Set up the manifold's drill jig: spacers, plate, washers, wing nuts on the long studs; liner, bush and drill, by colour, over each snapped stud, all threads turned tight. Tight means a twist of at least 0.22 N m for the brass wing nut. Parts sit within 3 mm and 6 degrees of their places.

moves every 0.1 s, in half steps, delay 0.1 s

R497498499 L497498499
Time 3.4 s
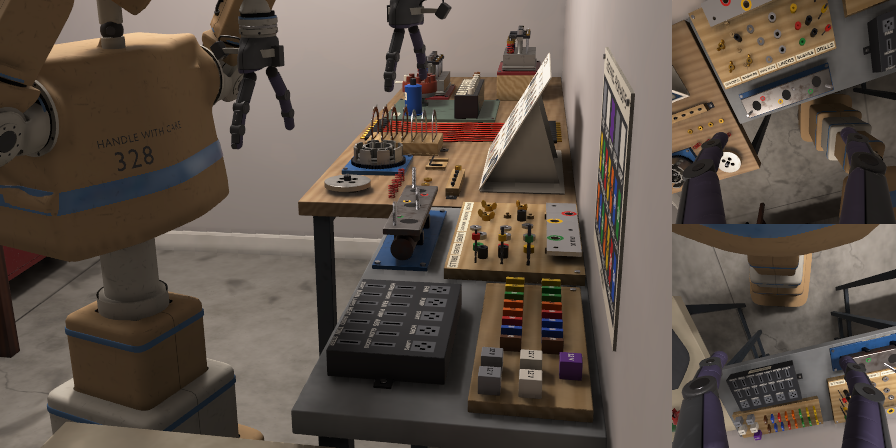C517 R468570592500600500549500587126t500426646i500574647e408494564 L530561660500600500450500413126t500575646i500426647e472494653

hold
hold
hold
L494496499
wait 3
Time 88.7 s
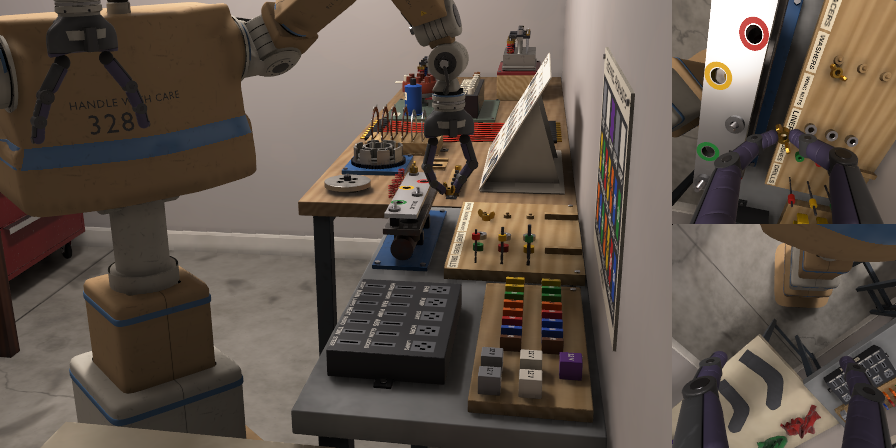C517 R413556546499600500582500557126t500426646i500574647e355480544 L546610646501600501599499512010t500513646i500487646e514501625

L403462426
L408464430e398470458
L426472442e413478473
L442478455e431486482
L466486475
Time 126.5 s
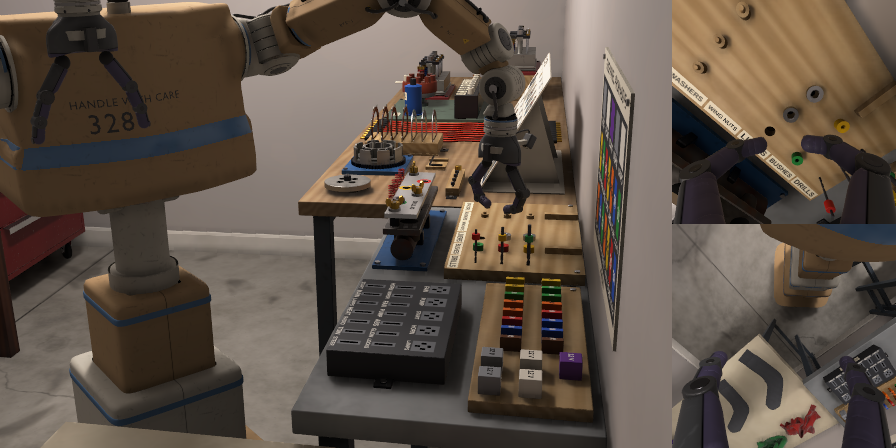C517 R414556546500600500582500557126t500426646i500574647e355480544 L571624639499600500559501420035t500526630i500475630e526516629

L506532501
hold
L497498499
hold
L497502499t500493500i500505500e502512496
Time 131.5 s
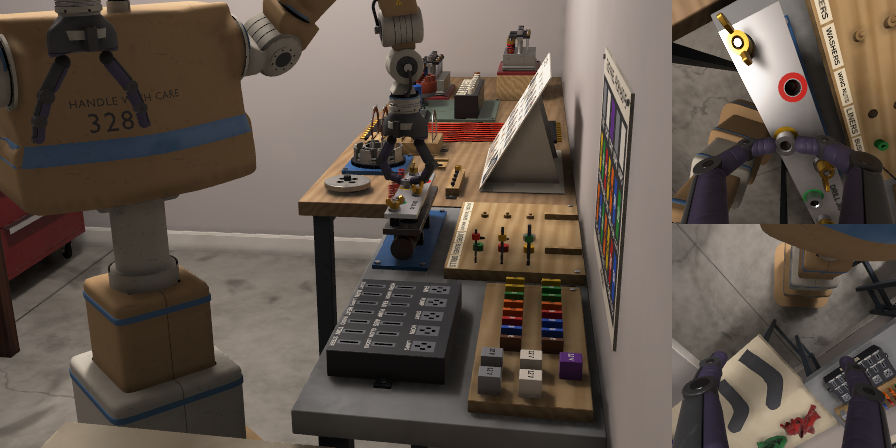C517 R414556546500600500582500557126t500426646i500574647e355480544 L529615664500600500584500445016t500518629i500485629e516490652

hold
L497504499
L498510501500498500500
L498508501
hold
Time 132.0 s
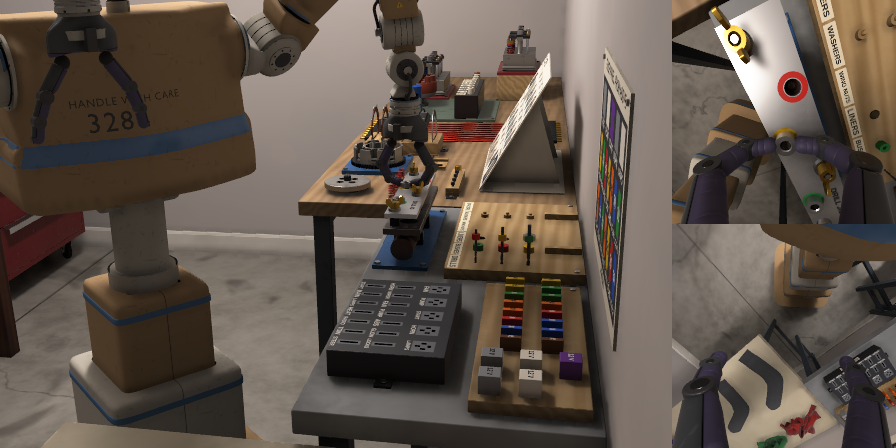C517 R413556546500600500582500557126t500426646i500574647e355480544 L529616664500600500584500446017t500518629i500485629e517491652

hold
hold
Lt500495498i500508497
L497496502t500498499i500503499
L497492502t500501500i500499500
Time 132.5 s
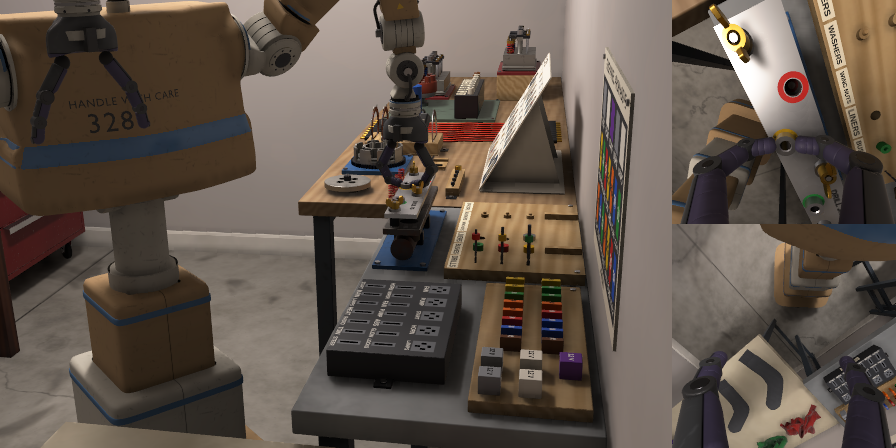C517 R413556546500600500582500557126t500426646i500574647e355480544 L529616664500600500584500446017t500518629i500485630e518492652

L500488500t500503500i500497500
L510474493t500505500i500495499
L524464486t500508502i500491500e477484470
L552472474t500505500e488500455
L578490461t500502500i500495501e512520460
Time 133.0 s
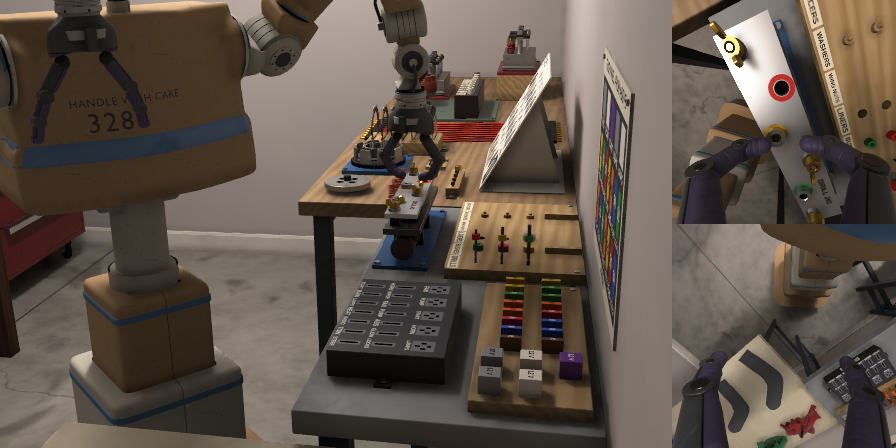C517 R413556546500600500582500557126t500426646i500574647e355480544 L533611662500600500584500446032t500526630i500478630e514489650

L592510454e529536475
L598522452e540546484
L596530453e543556485
L595532454e543568470
L592534454e540580460
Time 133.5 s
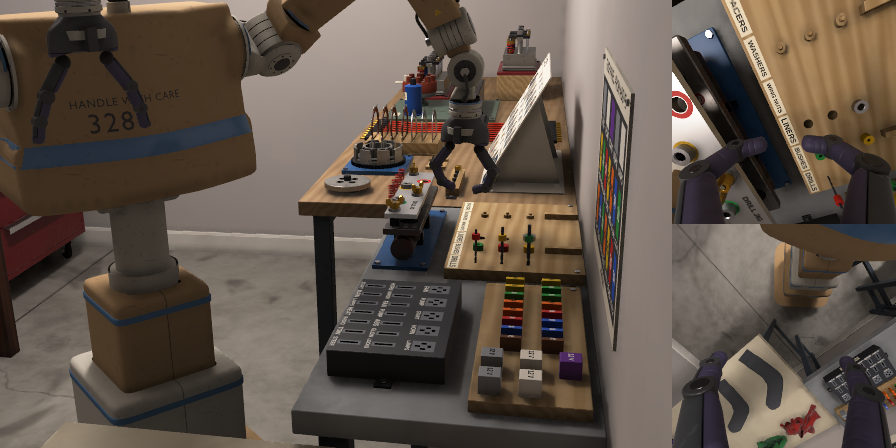C517 R414556546500600500582500557126t500426646i500574647e355480544 L558616650499600500584501446035t500526630i500475631e521499642

L594536452e540590463
L584536457e537592477
L575536465e535592491
L557534473e528580502
L536528482e519560506
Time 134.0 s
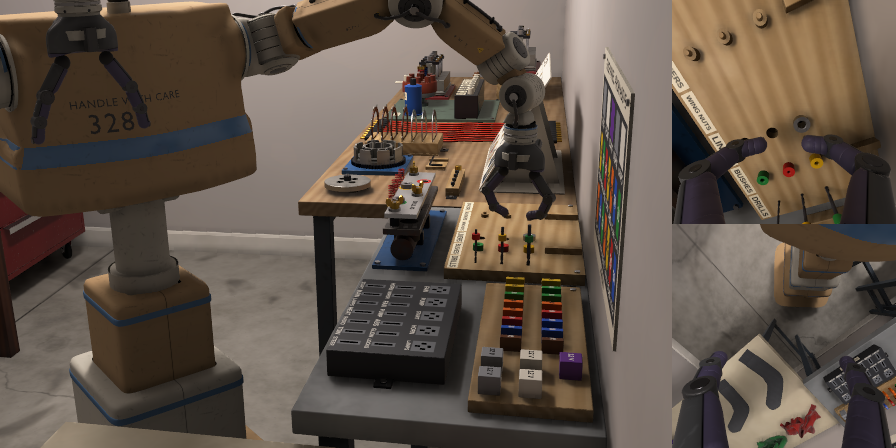C517 R414556546500600500582500557126t500426646i500574647e355480544 L580626638499600500584501446035t500526630i500475631e531521635

L516516491e511536505
L503504498
hold
hold
L497518502t500494500i500505500
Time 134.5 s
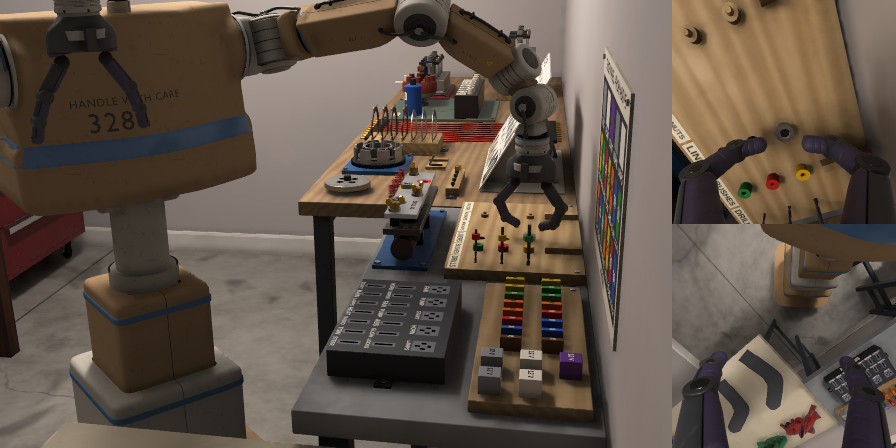C517 R413556546500600500582500557126t500426646i500574647e355480544 L584630636500600500584500446035t500526630i500475631e534529636

L497538502e507544495
L497530502i500505500
Lt500498500i500505500
Li500505500
Lt500498500i500505500
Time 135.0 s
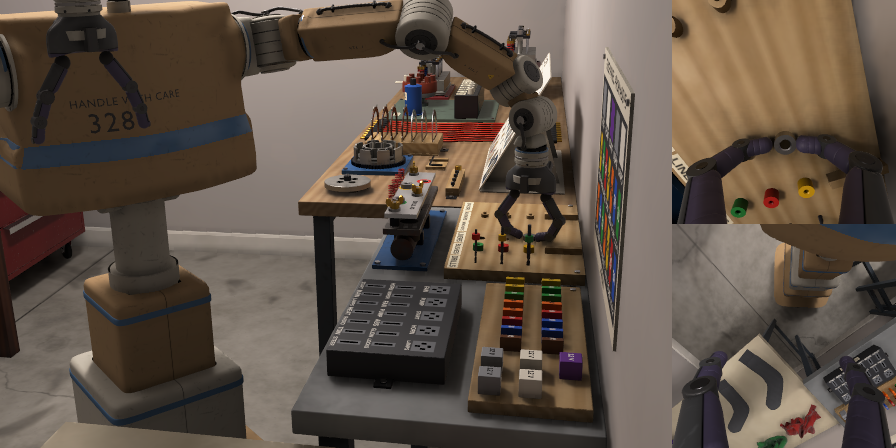C517 R413556546500600500582500557126t500426646i500574647e355480544 L584636637500600500584500446022t500520630i500481630e534535635

Lt500497500i500505500
Lt500501500i500500501
Lt500499499i500504498
Lt500496497i500508495
L498492501t500493496i500511494
L498484501t500493497
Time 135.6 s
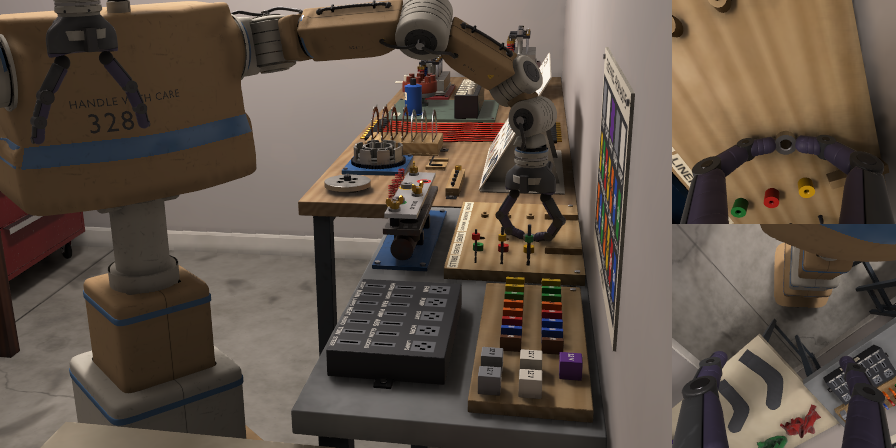C517 R414556546500600500582500557126t500426646i500574647e355480544 L584636637500600500584500446018t500519629i500485629e534535635

L496474501t500492497i500510495e497494492
L494464502
L484450509i500511495
L471438522
L445436543
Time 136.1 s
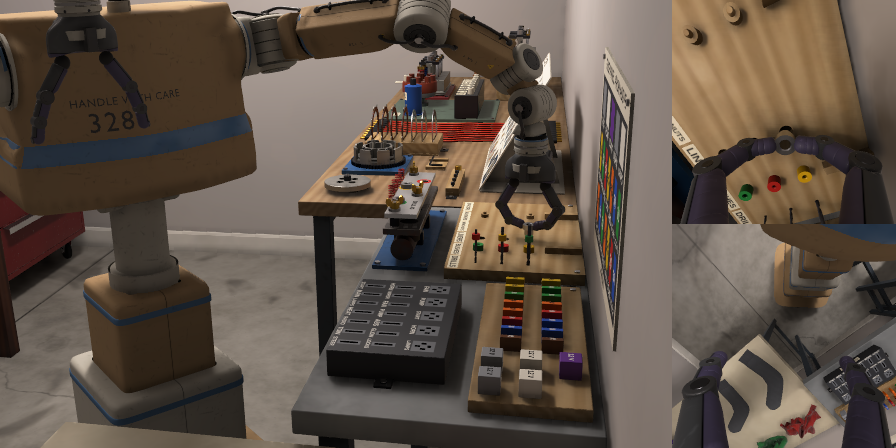C517 R414556546500600500582500557126t500426646i500574647e355480544 L583629637501600500584499446016t500518629i500485630e533530633

L423442561501502502500
L407450574
L402458577501500502500
L401466578e478460496
L401472578
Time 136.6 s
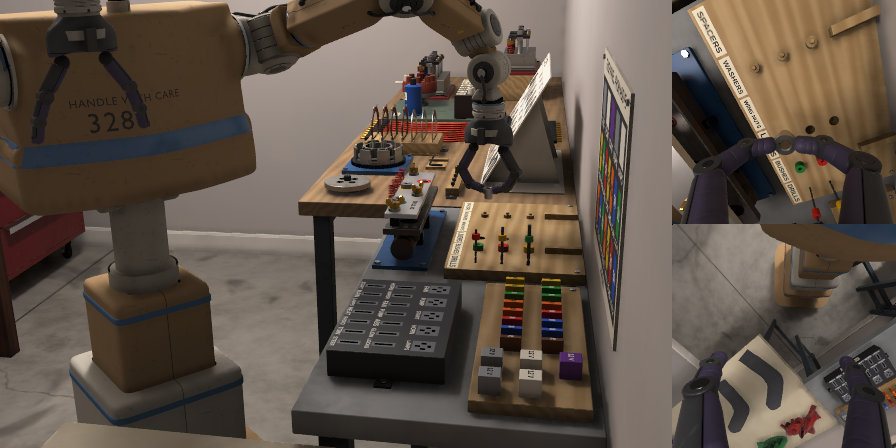C517 R413556546500600500582500557126t500426646i500574647e355479544 L565615653501600500584499446016t500518629i500485630e525515627

L402474577
L411474571
L426480558
L448486541
L470492523
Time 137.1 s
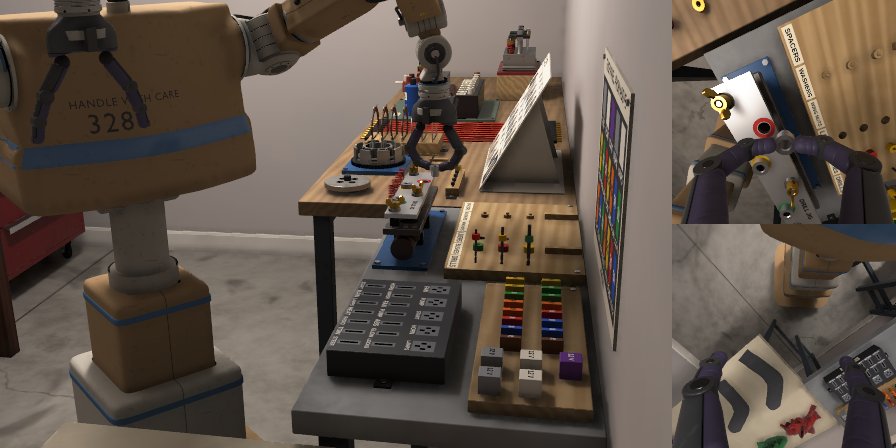C517 R413556546500600500582500557126t500426646i500574647e355480544 L542609671501600499584499446016t500518629i500485630e523508631

L487496509
hold
hold
L497510502513500491500
L497522502526500485500
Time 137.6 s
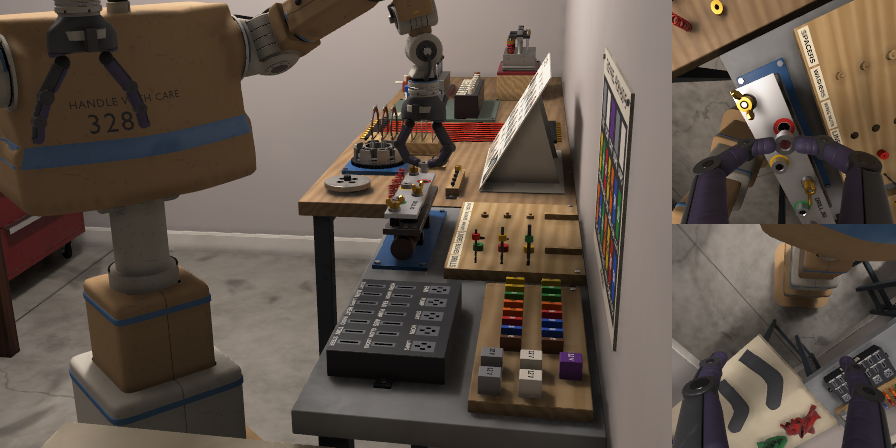C517 R414556546500600500582500557126t500426646i500574647e355480544 L539609674500600500584500446016t500518629i500485630e524508632

L492520498527500483500
L492512496521500485500
L492506496513500491500
L495500496503500498500
L496500501490500507500
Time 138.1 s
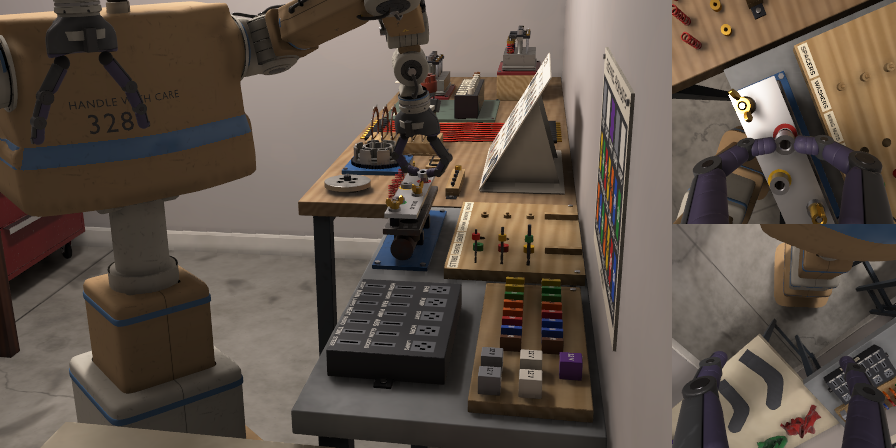C517 R413556546500600500582500557126t500426646i500574647e355480544 L538613674512597519584500446016t500518629i500485630e519516617

L501500504479500512500
L500502507474500515500
L500502507474500515500
L501498504482500510500
L498496501
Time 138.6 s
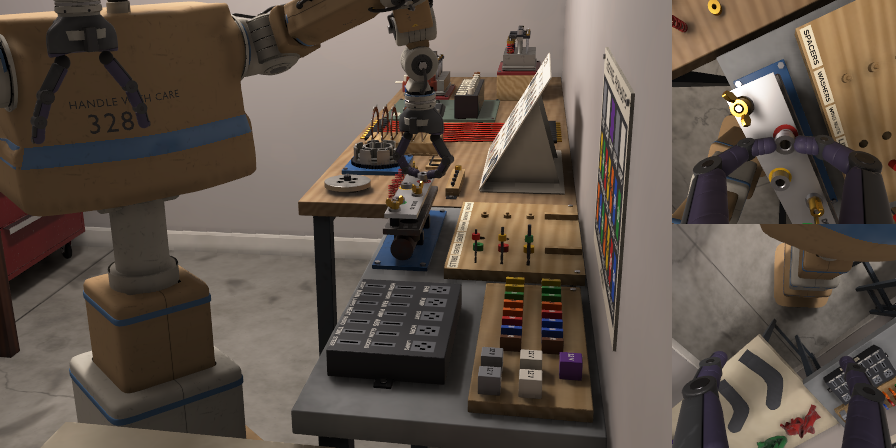C517 R414556546500600500582500557126t500426646i500574647e355480544 L538614675502600503584500446016t500518629i500485630e526513630

hold
hold
L496506501
L498512501
L498508501
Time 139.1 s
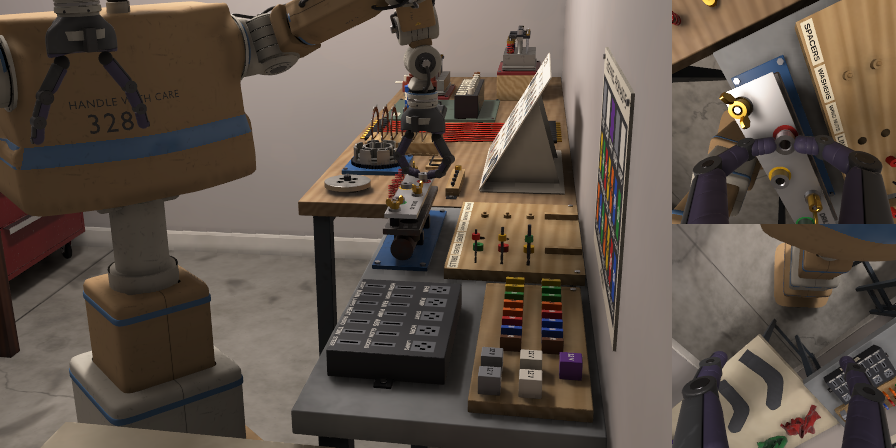C517 R413556546500600500582500557126t500426646i500574647e355480544 L538615675500600500584499446016t500518629i500485630e527513633

hold
L496498501
hold
hold
Lt500495498i500509496
L498496501t500498499i500503499
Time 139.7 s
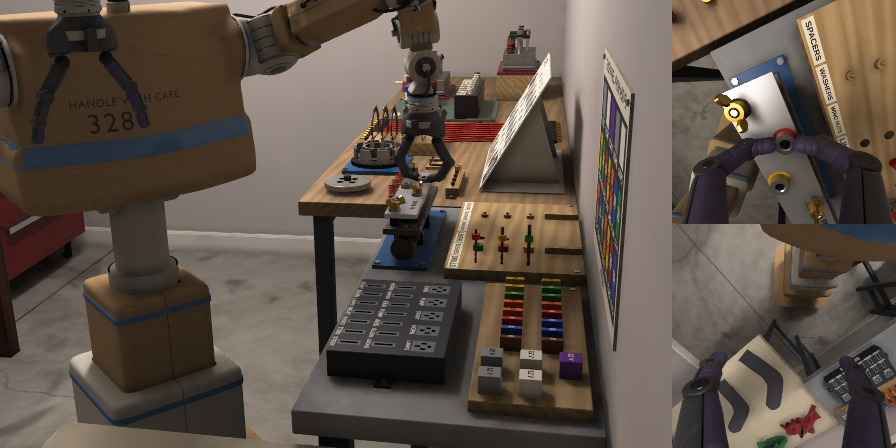C517 R413556546500600500582500557126t500426646i500574647e355480544 L539616675500600500584500446016t500518629i500485630e527514633

L498492501t500501500i500499500
L499488498t500503500i500497500
L504476481500504500500t500505500i500495499e482480481
L514466457500506500500t500507500i500492500e469474466
L528470427500510500500t500503500i500493500e460480445
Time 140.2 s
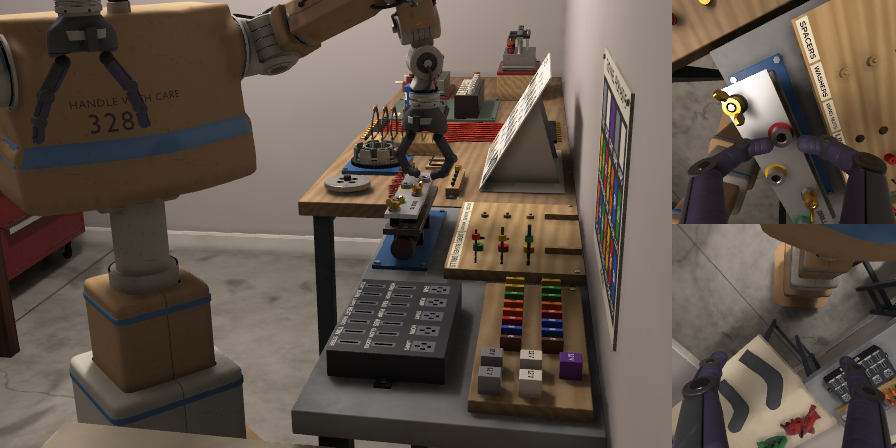C517 R414556546500600500582500557126t500426646i500574647e355480544 L540613672500600500583500444026t500522629i500480630e526512632

L538480401500514500500e456492436
L545490386500516500500i500499500e459502436
L547500385500516500500e466510448
L548516382500518500500e478520457
L543532390499518498500t500500501
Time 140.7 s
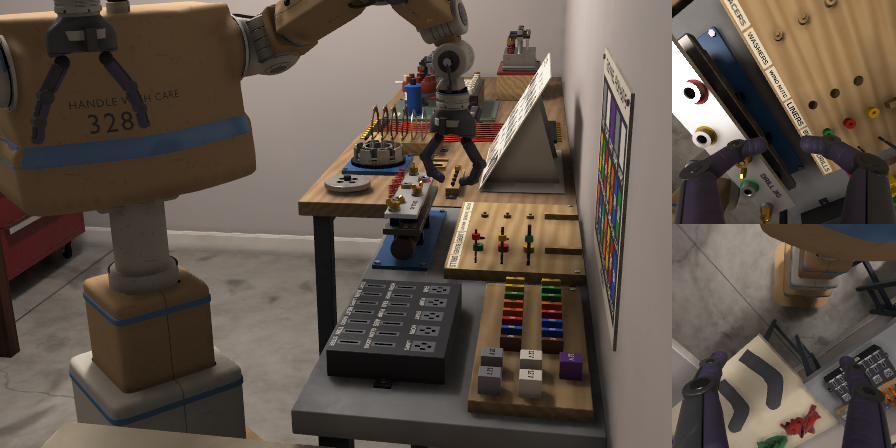C517 R414556546500600500582500557126t500426646i500574647e355480544 L551611645500600501575501434033t500524629i500475630e515510617

L536554407497514499500
L527572430497512499500
L516572460499508498500
L506560481498506497500
L499532496
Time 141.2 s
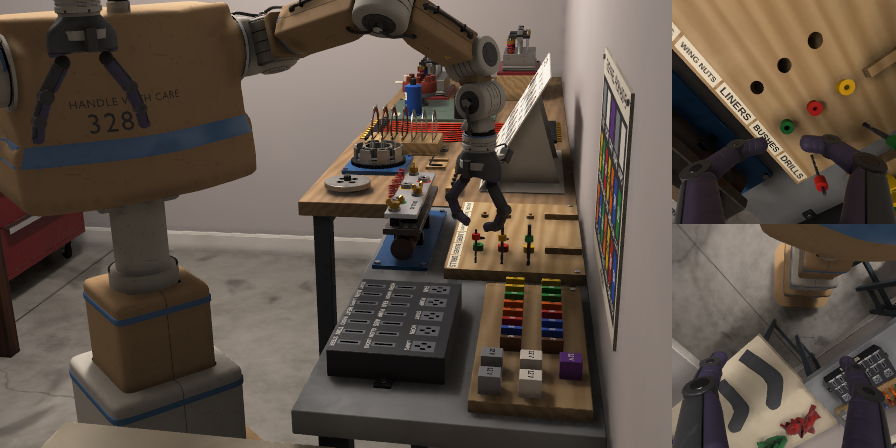C517 R414556546500600500582500557126t500426646i500574647e355480544 L558627626499600501567501426032t500525630i500476630e516522611

hold
L497498502
hold
hold
hold
L498518504t500495500i500504501
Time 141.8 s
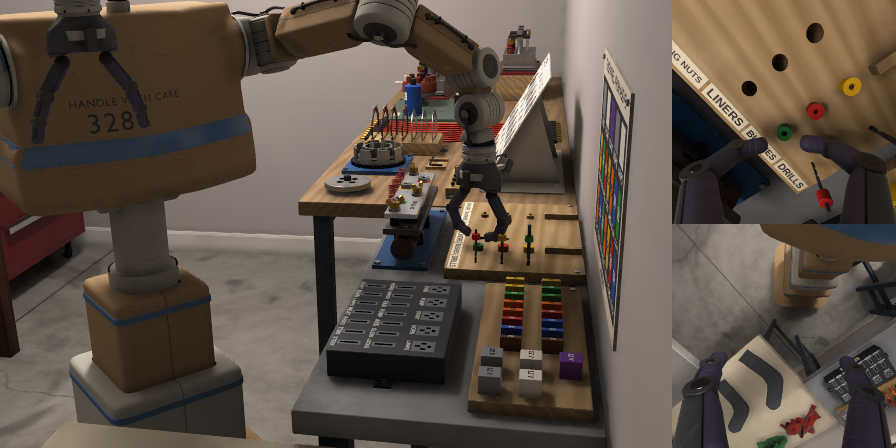C517 R413556546500600500582500557126t500426646i500574647e355480544 L558630625500600500567500426032t500524630i500476630e517526610

L498536504
L499530503i500505500
L498508501t500498500i500505500
Lt500498500i500505500
Lt500498500i500505500
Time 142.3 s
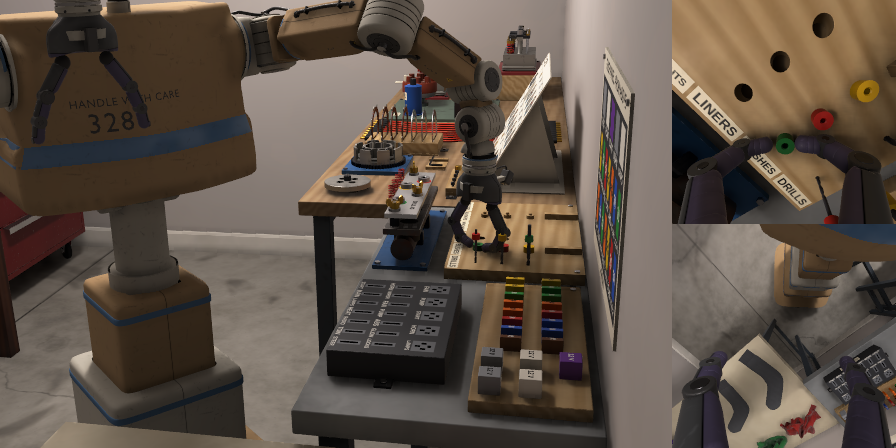C517 R414556546500600500582500557126t500426646i500574647e355480544 L559635626500600500567500426021t500519630i500482631e519530611

Lt500497500i500505500
Lt500496500i500505500
Lt500501499i500501499
Lt500498498i500505497
L497492499t500495496i500509494
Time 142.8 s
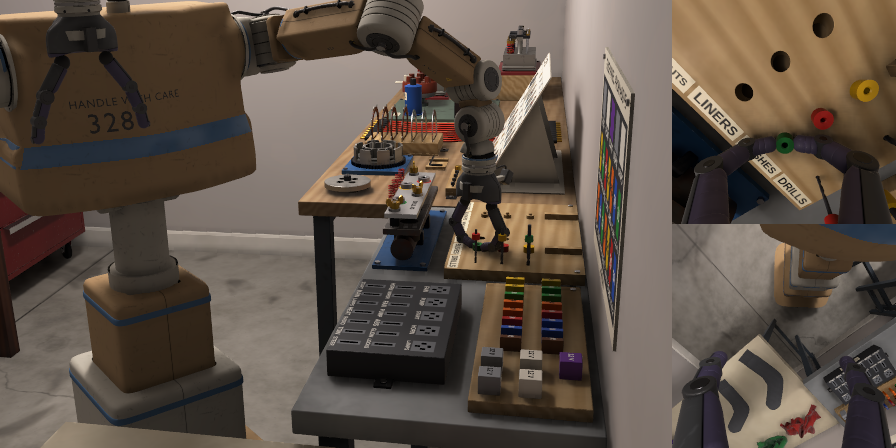C517 R413556546500600500582500557126t500426646i500574647e355480544 L559635626500600500567500426016t500518630i500485631e519530611

L497484499t500493496i500511494
L498470501
L497454502t500493497i500511495
L489442502
L480432506
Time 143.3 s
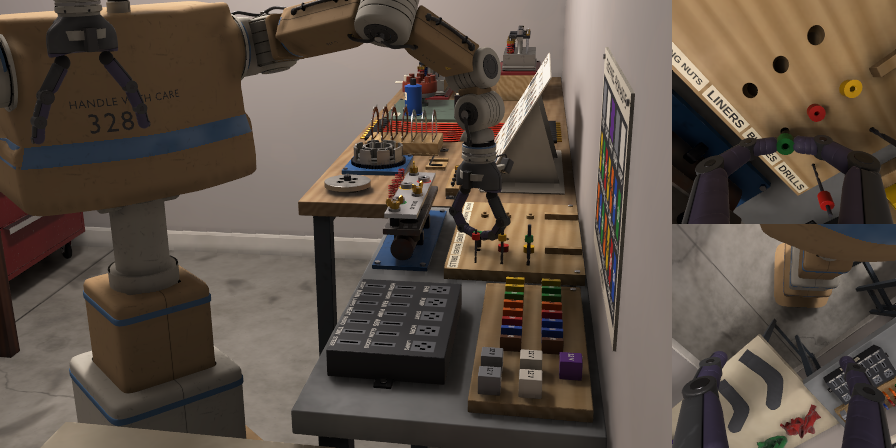C517 R414556546500600500582500557126t500426646i500574647e355480544 L558629626501600500567499426013t500516629i500487630e517526610

L459424514t500493497
L435422525e452436490
L412434534e445440487
L398448539e443452484
L398460539e447464486
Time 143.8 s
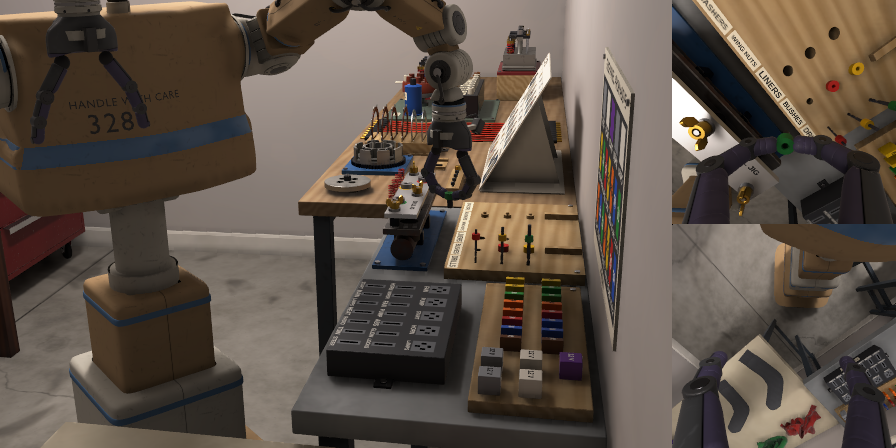C517 R413556546500600500582500557126t500426646i500574647e355480544 L544611632501600499567499426013t500516629i500487630e506511608

L404468537e452470490
L421476530e462476494
L444482521e474482498
L467490513
hold
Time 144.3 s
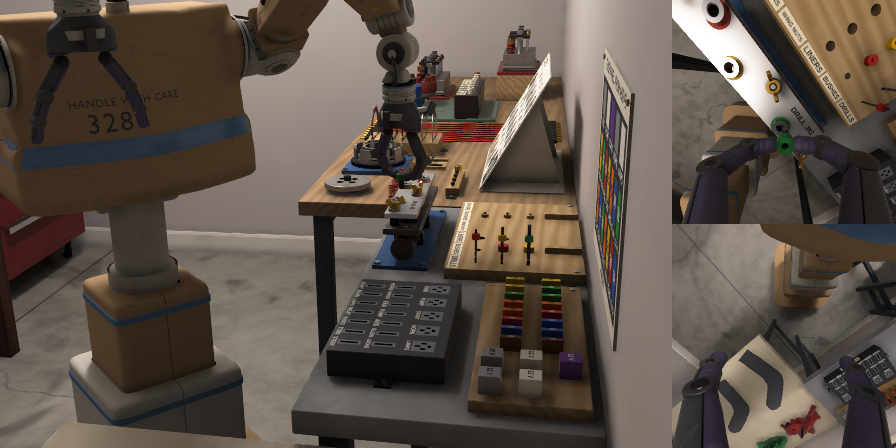C517 R413556546500600500582500557126t500426646i500574647e355480544 L524605639501600499567499426013t500516629i500487630e495503606

hold
L498498501501500502500
hold
hold
hold
hold
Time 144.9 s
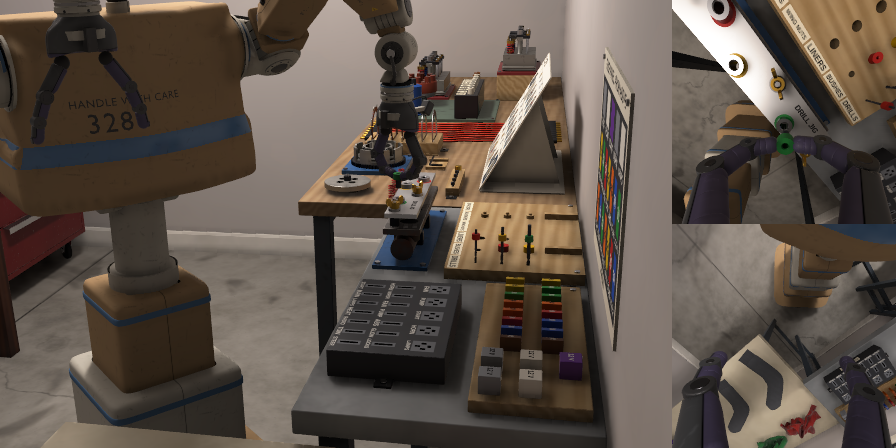C517 R413556546500600500582500557126t500426646i500574647e355480544 L524605639500600500567500426013t500516629i500487630e494503606

L499498503
hold
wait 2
L497508502
L495516503
L495518503
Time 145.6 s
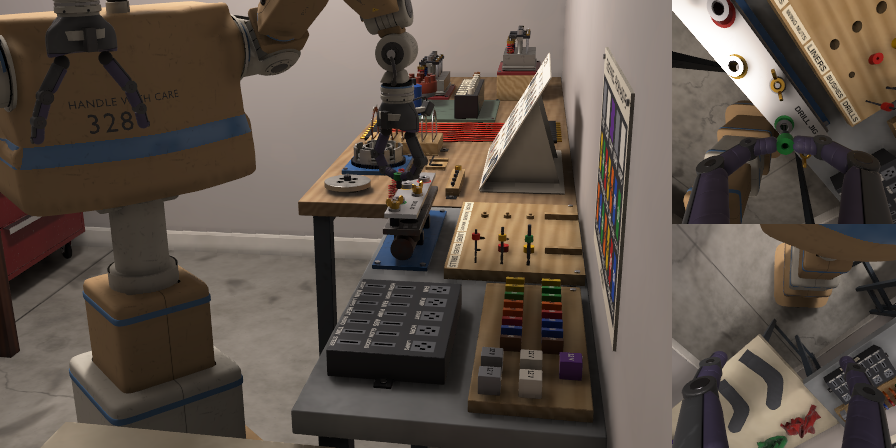C517 R413556546500600500582500557126t500426646i500574647e355480544 L524606640500600500567500426013t500516629i500487630e495503606

L498514501
L498512501
L498510501
L497512502
L498514501
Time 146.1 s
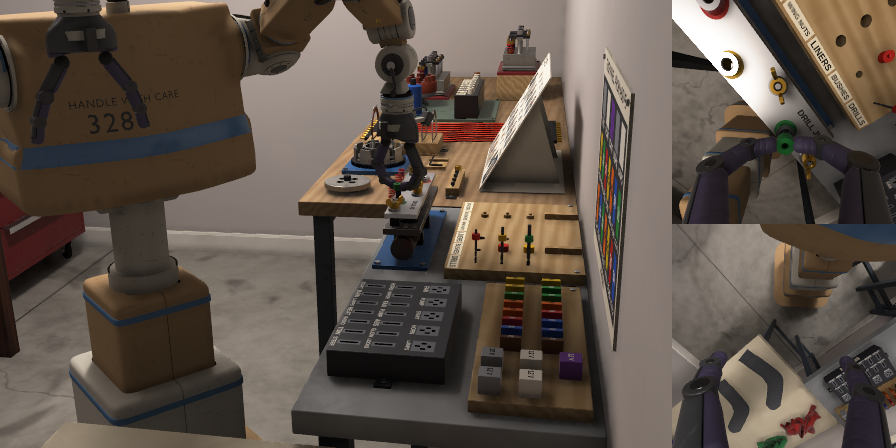C517 R413556546500600500582500557126t500426646i500574647e355480544 L524610640500600500567500426013t500516629i500487630e498507605

L498514501
L498512501
hold
hold
hold
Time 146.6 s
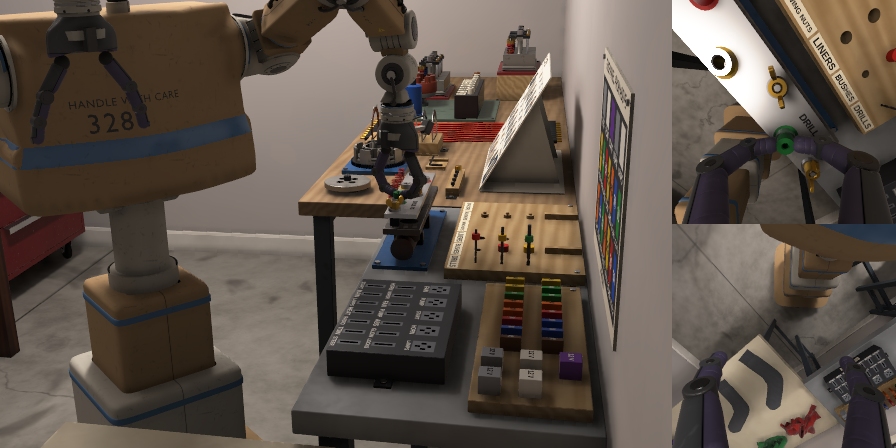C517 R413556546500600500582500557126t500426646i500574647e355480544 L524614640500600500567500426013t500516629i500487630e500510604

Lt500496499i500506497
L498496501t500500499i500501500
L498492501t500502500i500498500
L500488500t500504500i500496500
L511474498t500508501i500491499
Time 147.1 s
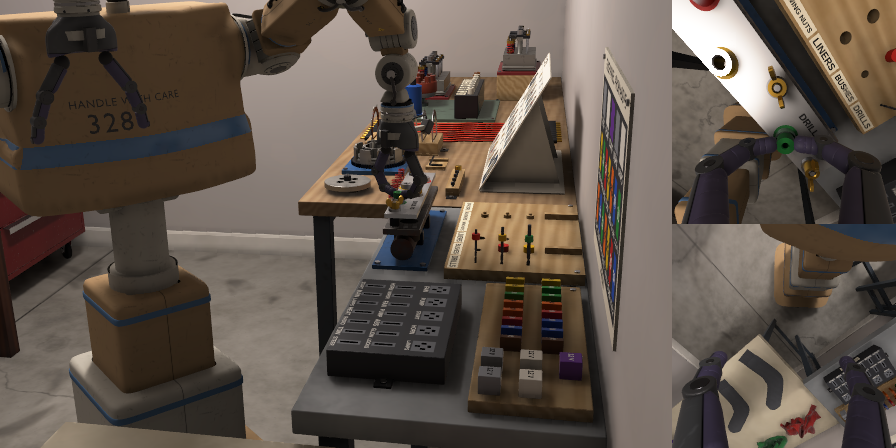C517 R413556546500600500582500557126t500426646i500574647e355480544 L524614640500600500567500426016t500518630i500486631e500510604

L526464492500504500500t500507500i500491500
L558472482500508500500t500503500i500494500
L584492474500512500500
L600510470500514500500t500499500e546520517
L604522467499514498500e555528523
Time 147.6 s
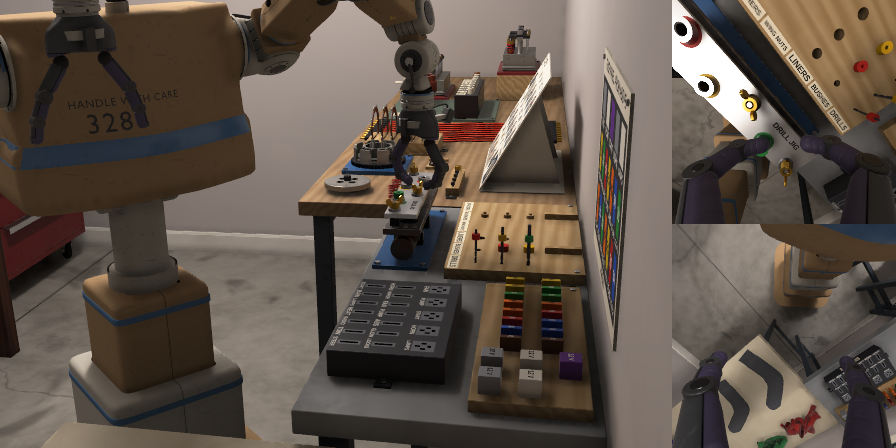C517 R413556546500600500582500557126t500426646i500574647e355480544 L535608636500600500563500422031t500525630i500477630e501508606

L604528467499514498500e560538527
L601532467499514498500e562546530
L601538467499514498500e565550538
L598542469498512497500
L592546471498512497500
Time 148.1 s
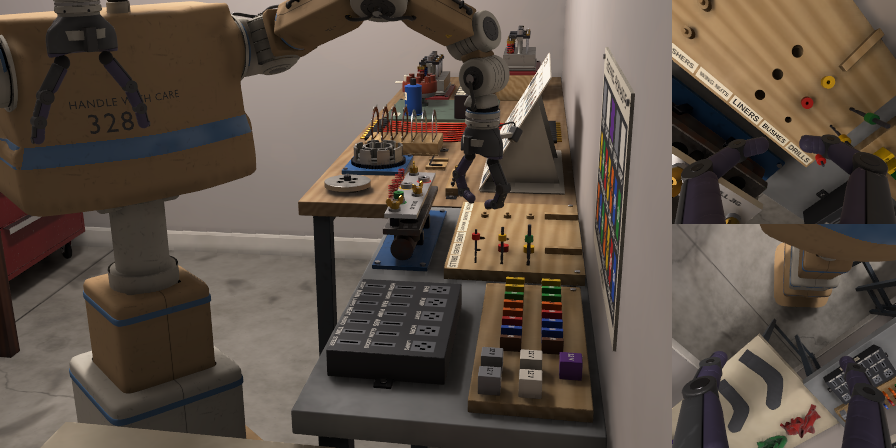C517 R413556546500600500582500557126t500426646i500574647e355480544 L562616627499600501552501415031t500524630i500477630e517517614

L575546475498510497500
L554546483498506497500
L529538490498504497500
L511522495
L502506499
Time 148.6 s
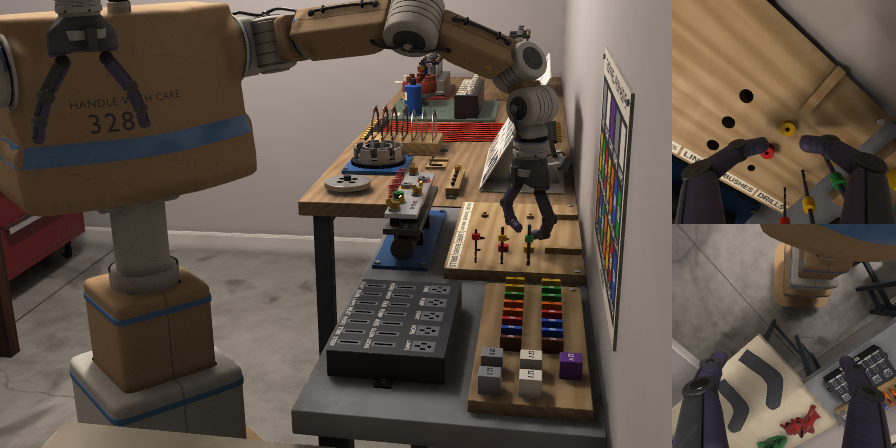C517 R414556546500600500582500557126t500426646i500574647e355480544 L580629621499600500546500411031t500524630i500477630e529533625

hold
hold
hold
hold
L494498502
L493496500
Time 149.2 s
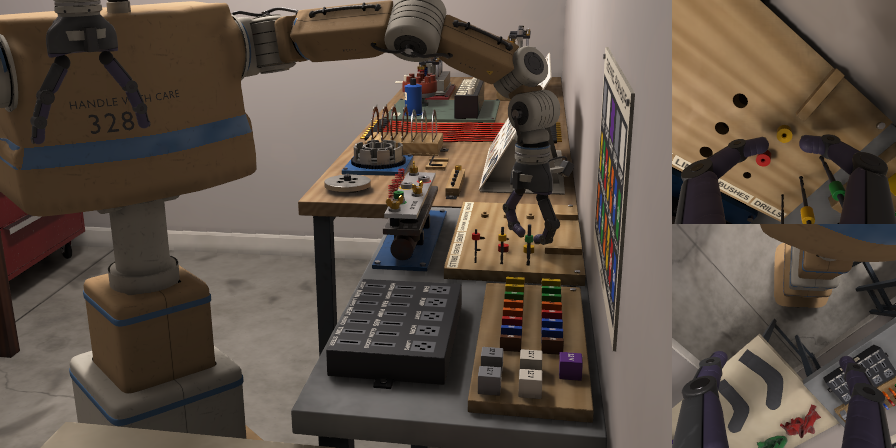C517 R414556546500600500582500557126t500426646i500574647e355480544 L581630621500600499546499411031t500524630i500477630e530534625

L494496499
hold
hold
hold
L497518502t500495500i500505500
L498536504
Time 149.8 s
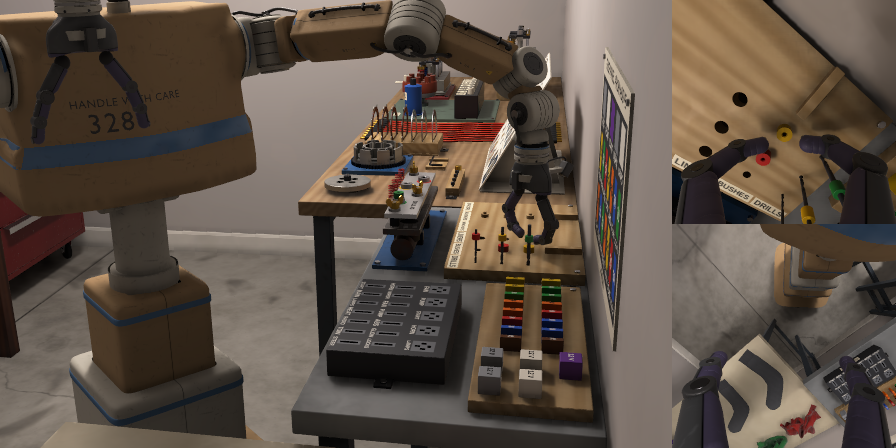C517 R414556546500600500582500557126t500426646i500574647e355480544 L580630620500600499546499411031t500524630i500477630e530534625

L498528504i500505500e505540504
L497508502500500500500t500498500i500505500e504520502
Lt500498500i500505500
Lt500498500i500505500
Lt500497500i500505500
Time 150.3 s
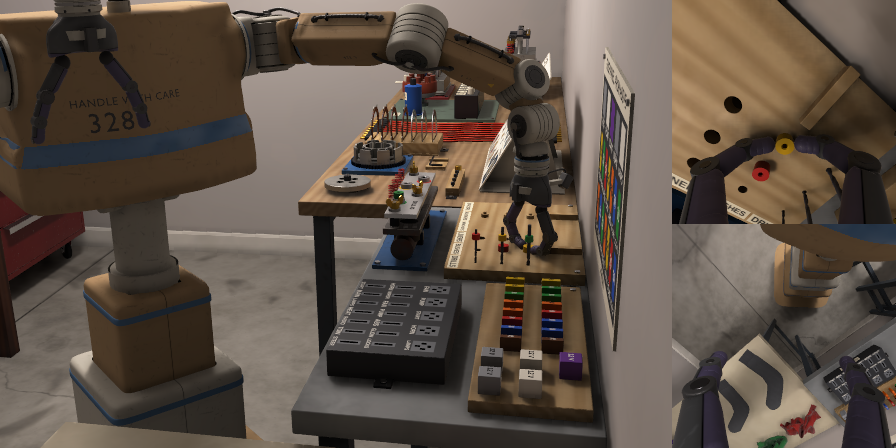C517 R413556546500600500582500557126t500426646i500574647e355480544 L581636621500600500546500411018t500518630i500484630e530539625

Lt500500499i500502499
Lt500497497i500506496
Lt500494496i500510494
L497490499i500510494
L496482501t500492497i500511495
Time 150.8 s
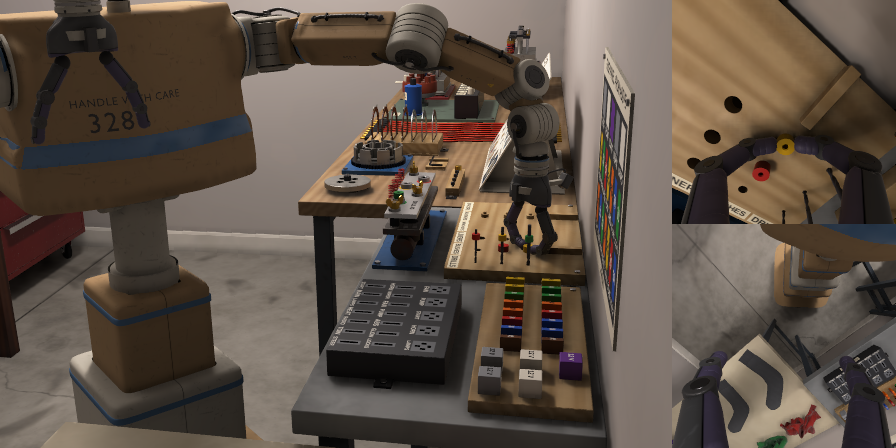C517 R414556546500600500582500557126t500426646i500574647e355480544 L581636621500600500546500411014t500517629i500487629e530539625

L496470501
L494456502
L487442509500496500500
L472434519500492500500i500512494
L448432538501486502500
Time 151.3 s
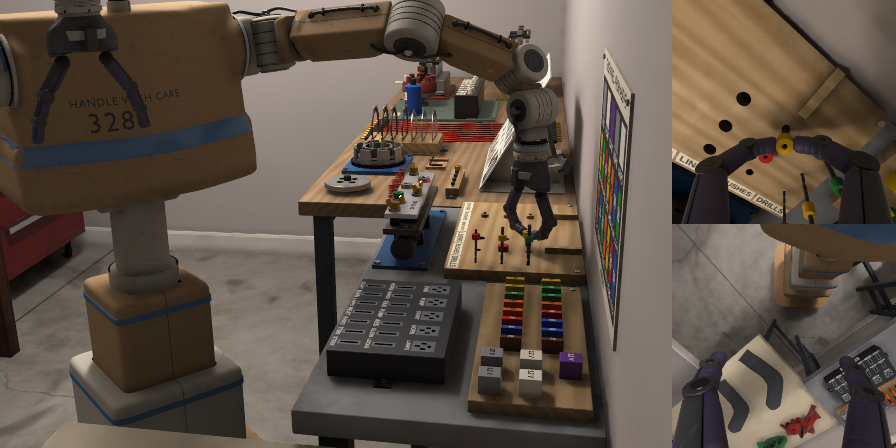C517 R414556546500600500582500557126t500426646i500574647e355480544 L580627622500600499547499411013t500516629i500486630e529532624

L427432556501480502500
L416440568501476502500
L409446575501474502500
L406454575501474502500
L404456576501474502500e467458491
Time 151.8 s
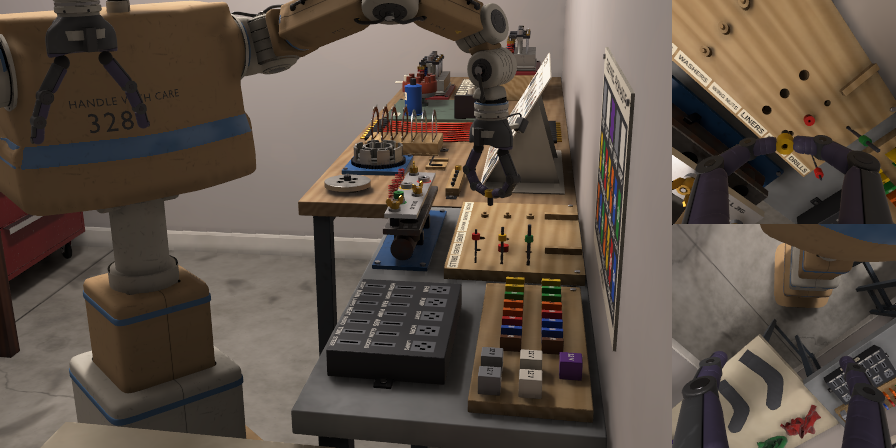C517 R413556546500600500582500557126t500426646i500574647e355479544 L563612636500600499561499421013t500516629i500487630e518517616

L402460577501474502500e474458501
L402464580501474502500e481462508
L405472577501474502500e491472511
L412484570502476503500e501480519
L433502554502480503500
